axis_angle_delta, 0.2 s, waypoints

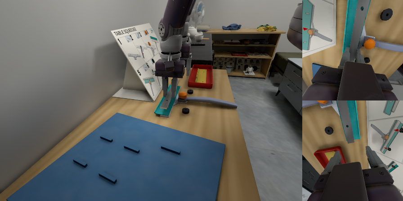R 470 -258 71, -1 0 -100, 99 14 -1, 80. L 444 -79 47, 0 0 -100, -99 -14 0, 21. Base. Camera 261 425 314, 40 -78 -48, -90 -44 -4

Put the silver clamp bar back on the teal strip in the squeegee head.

right position: 0.0 0.0 0.0; rotation: -1.00 0.09 -0.03 0.1
left position: -0.2 0.0 -0.7; rotation: -0.58 0.75 0.32 0.1; gripper: 1.1
base: 0.0 0.0 0.0
